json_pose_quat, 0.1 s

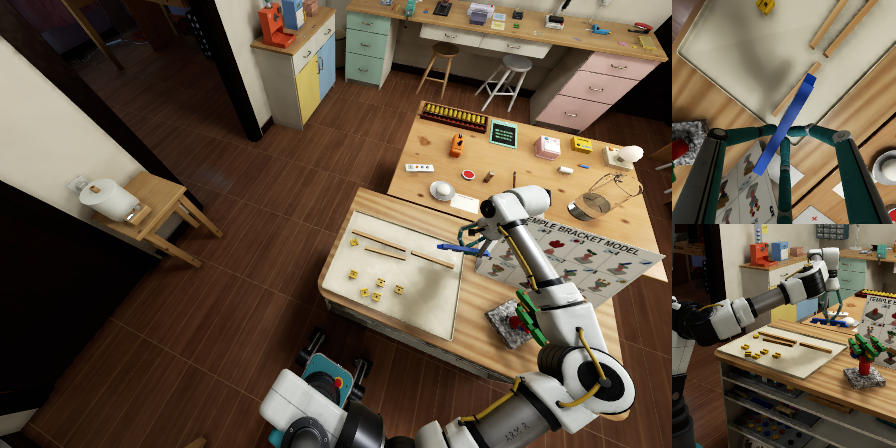R 736 -225 164, -1 0 -100, 95 32 -1, 13, tips 0 -18 199, 9 6 197, -7 6 198. Base. Camera 222 27 932, 41 24 -88, 50 -87 -1
{"arm": {"position": [0.736, -0.225, 0.164], "rotation": [0.002, -0.585, -0.811, 0.003], "gripper": 0.013, "thumb": [0.000, -0.018, 0.199], "index": [0.009, 0.006, 0.197], "middle": [-0.007, 0.006, 0.198]}, "base": [0.000, 0.000, 0.000]}

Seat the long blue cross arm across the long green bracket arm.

{"arm": {"position": [0.712, -0.278, 0.208], "rotation": [0.008, -0.536, -0.844, 0.010], "gripper": 0.000, "thumb": [0.000, -0.007, 0.196], "index": [0.011, 0.000, 0.197], "middle": [-0.006, -0.005, 0.196]}}
